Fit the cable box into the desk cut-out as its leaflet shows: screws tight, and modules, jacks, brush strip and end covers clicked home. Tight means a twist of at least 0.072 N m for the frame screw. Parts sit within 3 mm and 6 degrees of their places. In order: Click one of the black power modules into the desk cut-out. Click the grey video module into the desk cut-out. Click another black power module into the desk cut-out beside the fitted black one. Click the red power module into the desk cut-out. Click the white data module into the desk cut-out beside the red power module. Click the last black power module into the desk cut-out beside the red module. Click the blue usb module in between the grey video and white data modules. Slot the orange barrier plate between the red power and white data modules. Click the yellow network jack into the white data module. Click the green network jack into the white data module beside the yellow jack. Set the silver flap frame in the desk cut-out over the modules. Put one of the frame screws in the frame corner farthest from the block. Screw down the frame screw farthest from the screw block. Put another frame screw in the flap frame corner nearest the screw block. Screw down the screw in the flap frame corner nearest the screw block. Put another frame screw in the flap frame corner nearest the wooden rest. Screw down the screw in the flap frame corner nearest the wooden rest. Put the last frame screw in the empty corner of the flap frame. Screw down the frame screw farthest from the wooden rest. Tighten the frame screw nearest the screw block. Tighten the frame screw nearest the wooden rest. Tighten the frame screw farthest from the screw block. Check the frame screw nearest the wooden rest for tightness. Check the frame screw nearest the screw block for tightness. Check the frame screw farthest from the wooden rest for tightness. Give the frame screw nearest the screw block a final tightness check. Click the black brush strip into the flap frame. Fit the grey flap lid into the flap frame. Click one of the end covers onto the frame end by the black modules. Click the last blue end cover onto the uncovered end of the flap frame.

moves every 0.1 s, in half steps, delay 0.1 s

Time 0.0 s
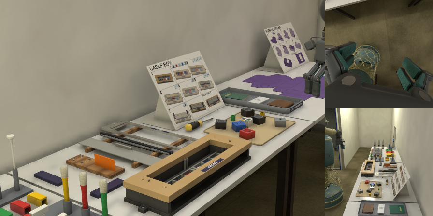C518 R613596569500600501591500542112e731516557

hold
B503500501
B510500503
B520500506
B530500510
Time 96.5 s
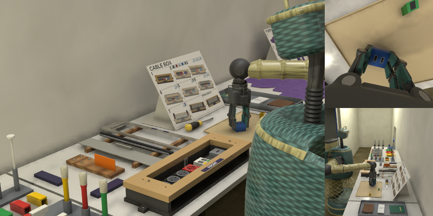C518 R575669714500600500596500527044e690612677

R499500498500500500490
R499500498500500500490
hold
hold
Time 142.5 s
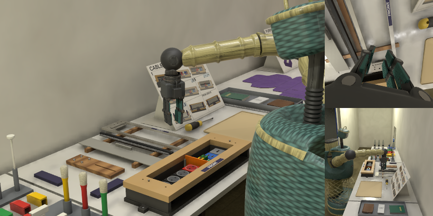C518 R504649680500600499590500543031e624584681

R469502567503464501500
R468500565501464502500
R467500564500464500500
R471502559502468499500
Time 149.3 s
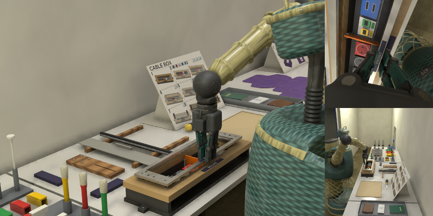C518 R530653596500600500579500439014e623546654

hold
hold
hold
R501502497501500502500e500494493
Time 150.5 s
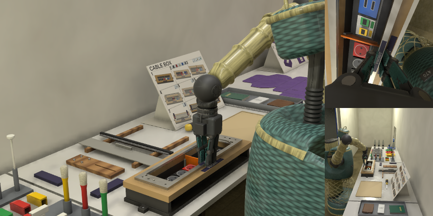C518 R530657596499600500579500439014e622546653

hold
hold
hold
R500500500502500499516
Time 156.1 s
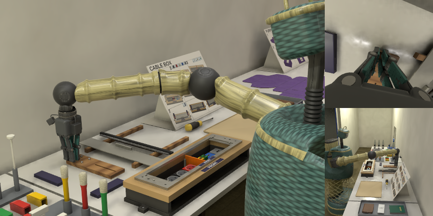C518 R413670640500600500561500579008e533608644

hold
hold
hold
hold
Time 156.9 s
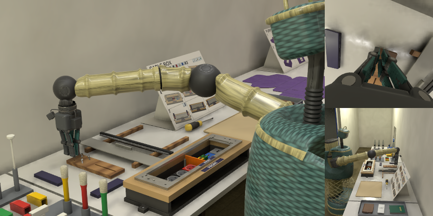C518 R414664640500600500561500579008e534605643

R561448504500494500500
R588470504500490500500
R602486504497488499500
R606492504496488498500
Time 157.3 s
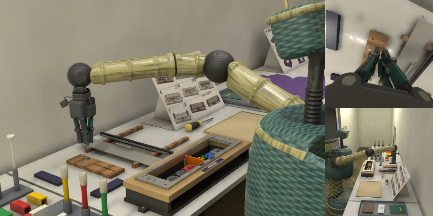C518 R432653641499600501555500583008e551594656

R606494504498488497500
R606494507499488498500e594476552
R606494511499488498500e596478548
R608494514499488498500e597484545
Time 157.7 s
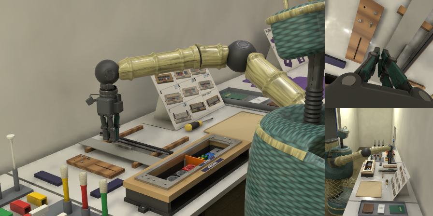C518 R455652642499600501547500588008e573588669

R606494518498488497500e599490541
R607494523498488497500
R604494526499488498500
R602492530499488498500
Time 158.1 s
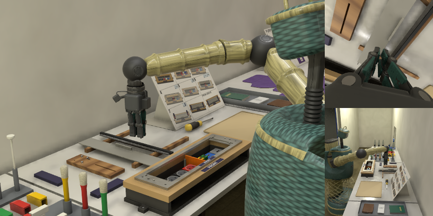C518 R478651647499600500539500592008e595587677

R600492534499488498500
R602494538499490498500
R602494538499490498500
R601492536499488498500
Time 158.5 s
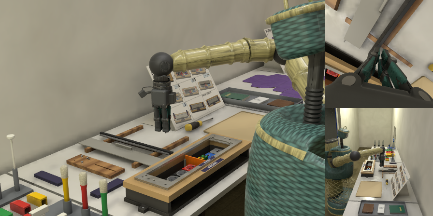C518 R498649654499600500532500595008e613587682

R603492528501486497500
R604490515501486497500
R604490496499488498500
R600490479499488498500
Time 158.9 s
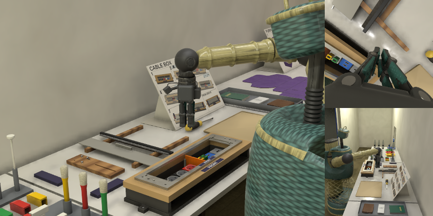C518 R523647659499600500522500598008e641591684

R596488461499486498500
R590488448499488498500
R583488440499488498500
R576490438499488498500
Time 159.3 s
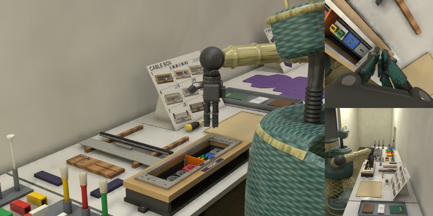C518 R542645651499600501514500599008e656592682

R563496446499490498500
R549504457498494497500
R534518471498496497500
R520528483499496498500
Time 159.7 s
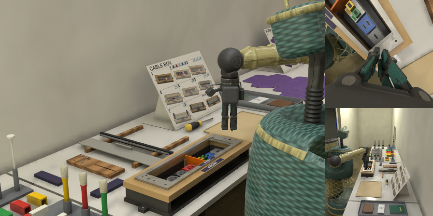C518 R555645640500600500507500600008e668592680

R508528490
R502522496
R501512497
hold
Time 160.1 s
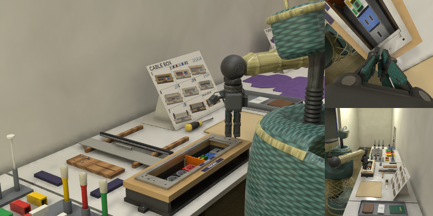C518 R557650638500600500506500600008e669595680

hold
hold
hold
hold
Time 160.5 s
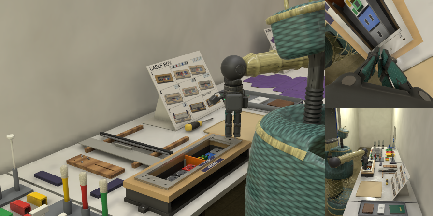C518 R557650638500600500506500600008e669595680

hold
R500502500
R499504503
R499506503
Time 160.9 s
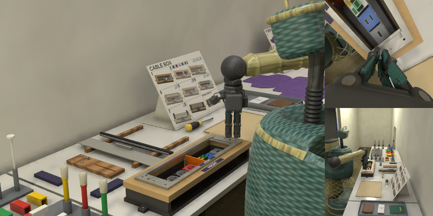C518 R557651638500600500506500600008e669595680

R499508503
R500508500e503512505
R500506500
R500506500
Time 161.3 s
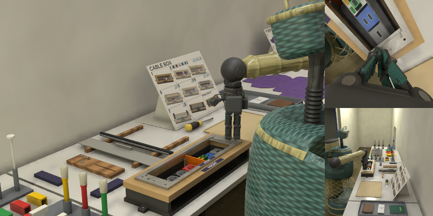C518 R557653639500600500506500600008e669596681

R499506498
R499510498
R500500500
hold
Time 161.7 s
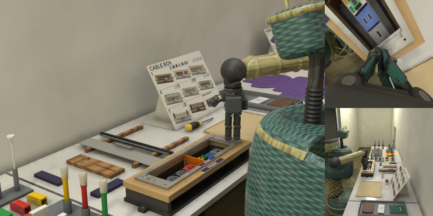C518 R557653639501600500506500600008e669597681

hold
R499500498
hold
hold
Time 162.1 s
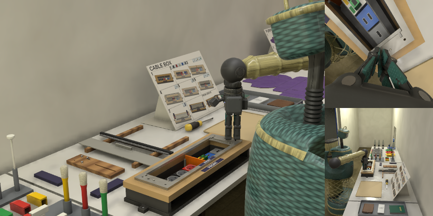C518 R557653639500600500506500600008e669597681

hold
R499502498
R499506498501500502500
R500510500
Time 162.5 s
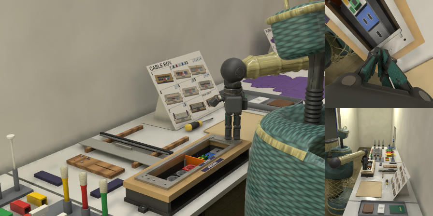C518 R557653639500600500506500600008e669597681

R500496500500500500500
hold
hold
hold
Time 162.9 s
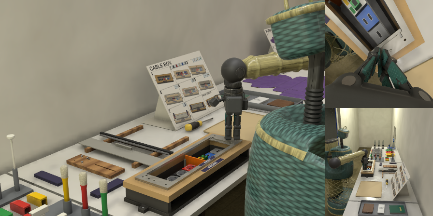C518 R557653639500600500506500600008e669597681

hold
hold
R502502499498500501500
hold
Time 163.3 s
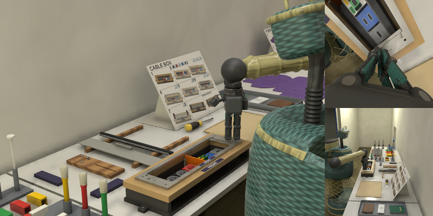C518 R557653639500600500506500600008e669597681

R500500500
R498500501
R497500499
hold
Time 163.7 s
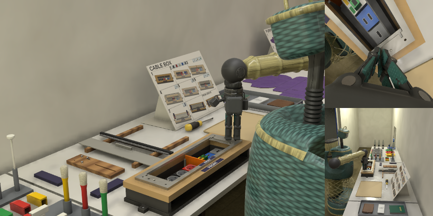C518 R557653639499600500506500600008e670597681

hold
R498500497
R501500497
hold
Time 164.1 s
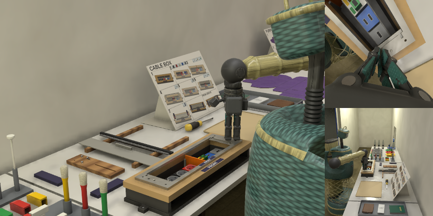C518 R557653639499600500506500600008e670597681

R503498498
R502500499
R501500502
hold
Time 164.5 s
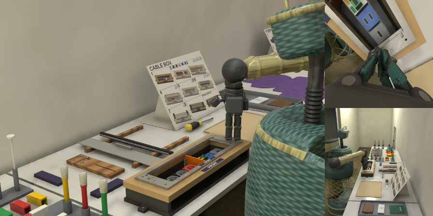C518 R557653639499600500506500600008e670597681

R499500503
hold
R498500501
hold
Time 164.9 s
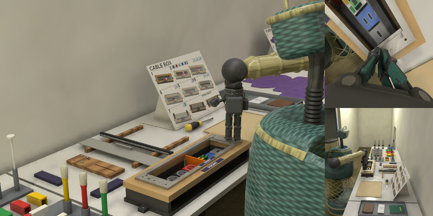C518 R557653639499600499506501600008e670597681

hold
R499498498
hold
hold
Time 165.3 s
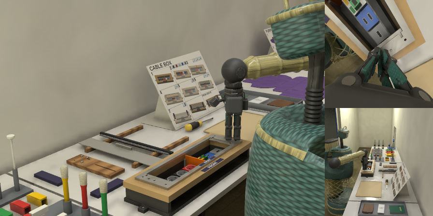C518 R557653639499600500506500600008e670597681

hold
R500502500
R499506498
R499508498502502499500
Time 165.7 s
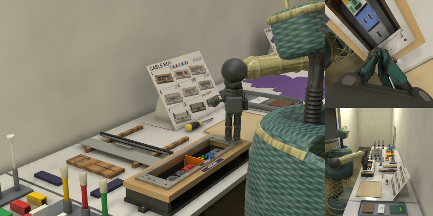C518 R557653639499600500506500600008e670597681

R500508500
hold
R499498498498502501500
hold
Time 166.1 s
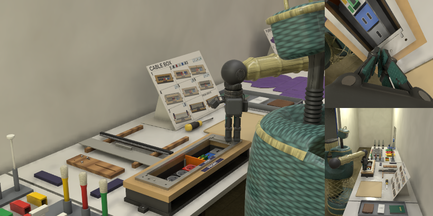C518 R557654639500600501507499600008e670597681

hold
hold
hold
R501500502499544498500
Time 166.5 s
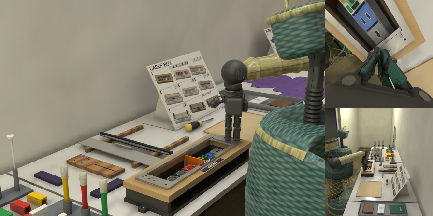C518 R557654639499600501507499600008e670597681

R502502503499588498500
R503500505500604500500
R504500507500604500500
R508498505500604500500e511486488
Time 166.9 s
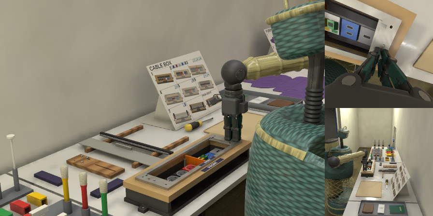C518 R557655641500600500565500576008e671594679

R508498502502606499500e512484490
R508500502502606499500
R508500502502606499500
R509500499502606499500
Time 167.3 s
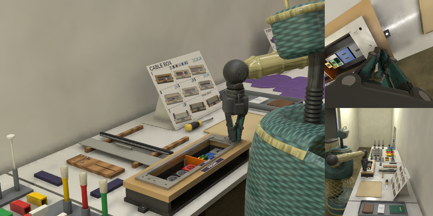C518 R559655641501600500600499506008e674590677

R508498497502604499500
R508498495500604500500e511480484
R507498493501602502500e511482484
R505500492502602499500e505476485
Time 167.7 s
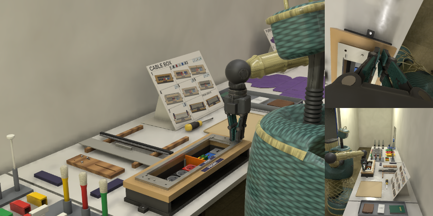C518 R561655641500600500574500432008e676584673

R504500491502600499500
R504500491502600499500
R501498490502602499500
R498498489500604500500
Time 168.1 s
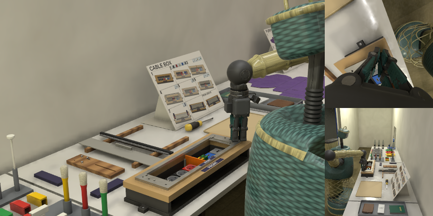C518 R562655639500600500496500400008e677576668

R498500489500604500500
R496500490502604499500e491460478
R495498492502604499500
R493498493502604499500
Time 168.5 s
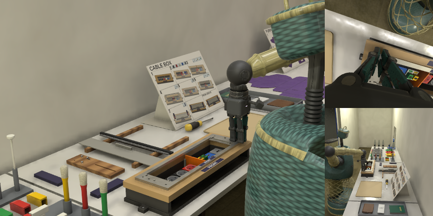C518 R561655637500600500432500426008e675569664

R491500494500606500500
R490500495500606500500
R491498496502608499500e477446460
R490498499502610499500e475444457
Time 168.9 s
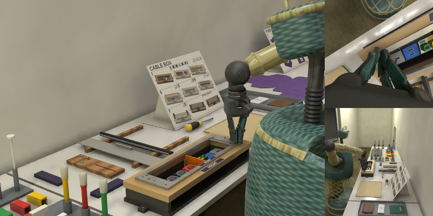C518 R559655636500600500400500509008e670555654

R489500502500612500500e471440450
R494498502500582500500e479454459
R497498499502534499500
R499500498500506500500
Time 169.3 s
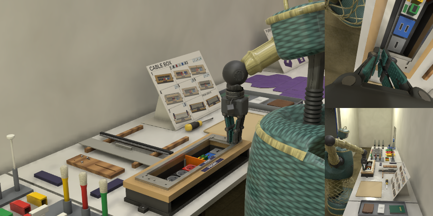C518 R558655637500600500421500562008e666546646

hold
R500500500500500500500
hold
hold
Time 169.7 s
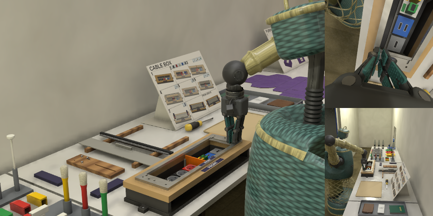C518 R558655637500600500422500563008e666545646

hold
hold
R499500498500498500510e504510510
R499500498500490500500e510528527
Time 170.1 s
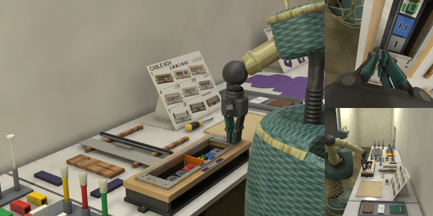C518 R558655637500600500422500562011e666546647

R503496498500462500500e521548544
R506490498500432500500
R508488497498416501500
R508492497497404499500
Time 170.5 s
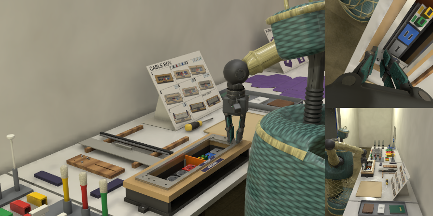C518 R559653636500600500402500522018e671556655

R507496500499396498500
R508500502500394500500e517556539
R508500502498394501500
R509500506498394501500
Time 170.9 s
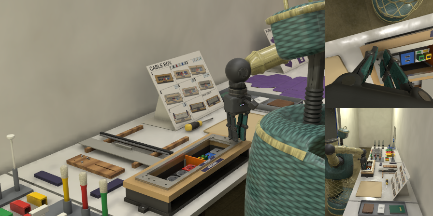C518 R561652637500600500417500445018e675568663

R504500507498396501500
R503500505500400500500e507528515
R503500508499406498500
R502500506497410499500
